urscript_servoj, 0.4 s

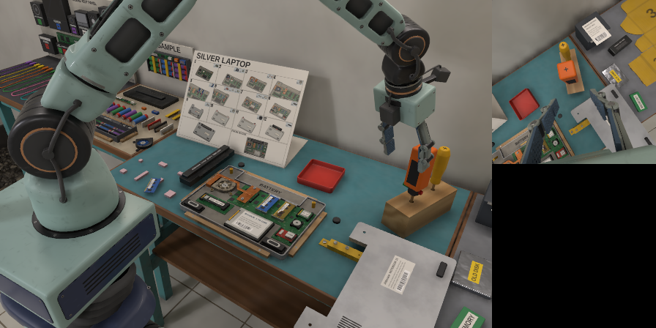R joints 47 40 3 85 7 36 -25, 514 -444 238, 31 -15 -94, -43 -90 1, 74. Torso joints 444. Base. Camera -277 -503 709, 72 41 -56, 49 -87 -2
servoj([0.8280, 0.7007, 0.0589, 1.4766, 0.1216, 0.6358, -0.4333])
rq_move(118)
set_torso([0.444])
set_base([0.000, 0.000, 0.0000])

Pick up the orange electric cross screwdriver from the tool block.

servoj([0.7888, 0.7631, 0.0326, 1.2973, 0.1110, 0.7481, -0.3736])
set_base([0.000, 0.000, -0.0002])
